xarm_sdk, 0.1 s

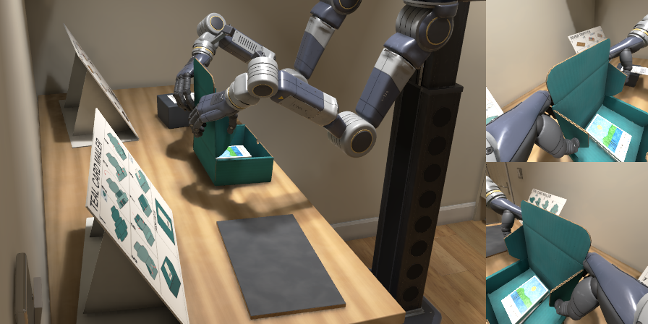R 538 -91 996, -13 46 -88, 92 39 7, 52, tips 14 14 124, 21 81 125, 4 80 126, -12 82 121, -27 83 110. L 547 85 997, -18 -44 -88, -87 49 -7, 53, tips 14 -13 124, 21 -80 125, 4 -81 125, -13 -81 122, -28 -83 109. Base. Camera 940 1387 1544, -30 -85 -43, -95 32 3
right.set_servo_cartesian([537.6, -90.7, 996.4, 175.4, -27.9, 115.2])
right.set_gripper_position(460)
right.move_thumb(14.4, 13.6, 123.8)
right.move_index(21.4, 80.8, 125.4)
right.move_middle(4.1, 80.4, 125.8)
right.move_ring(-12.3, 81.6, 121.1)
right.move_little(-27.4, 83.2, 109.6)
left.set_servo_cartesian([547.3, 84.8, 997.1, -175.6, -27.8, -121.4])
left.set_gripper_position(470)
left.move_thumb(14.3, -12.5, 124.1)
left.move_index(21.0, -80.1, 125.4)
left.move_middle(4.2, -81.1, 124.8)
left.move_ring(-12.6, -80.8, 121.5)
left.move_little(-27.7, -82.9, 109.2)
base.move(0.0, 0.0, 0.0)

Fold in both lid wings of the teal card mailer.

right.set_servo_cartesian([538.2, -89.7, 995.8, 175.5, -27.9, 115.0])
right.set_gripper_position(445)
right.move_thumb(17.2, 15.7, 123.7)
right.move_index(21.4, 80.7, 125.4)
right.move_middle(4.1, 80.3, 125.9)
right.move_ring(-12.4, 81.4, 121.1)
right.move_little(-27.3, 83.2, 109.6)
left.set_servo_cartesian([547.8, 84.4, 996.7, -175.7, -27.8, -121.2])
left.set_gripper_position(446)
left.move_thumb(18.3, -15.5, 125.1)
left.move_index(20.9, -80.2, 125.3)
left.move_middle(4.1, -80.9, 124.7)
left.move_ring(-12.5, -80.1, 121.4)
left.move_little(-27.6, -83.1, 109.1)
base.move(-0.1, 0.2, 0.0)
